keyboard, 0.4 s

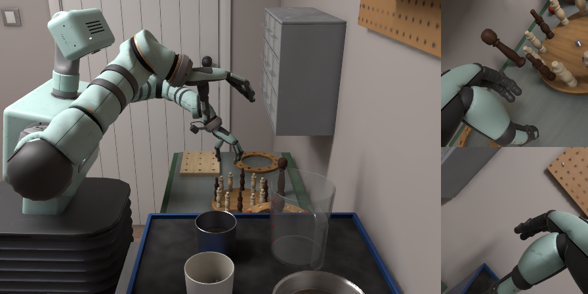R 16 265 836, 43 90 8, 89 -43 17, 81, tips 13 -10 103, 18 89 104, 3 90 105. L 24 598 1301, 0 100 0, -97 0 23, 44, tips 12 -11 104, 20 -67 105, 6 -68 105. Base. Camera 710, 0 39 92, 100 0 0

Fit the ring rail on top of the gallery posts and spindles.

L> d19 f24 w85 e2
